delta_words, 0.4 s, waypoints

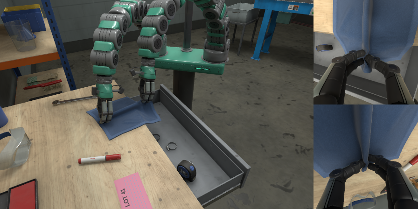R -229 523 624, -11 92 -37, 57 -24 -78, 3, tips 0 -9 142, 12 11 145, -12 11 145. L -67 510 739, -13 92 -36, -54 24 81, 0, tips 0 8 144, 12 -9 146, -12 -10 146. Camera 694, -2 59 81, 100 3 0

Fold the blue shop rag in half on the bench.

R up 4 tipaway 0 close 3t500505498i500495499m500495499 L up 4t500493497i500505498m500506498
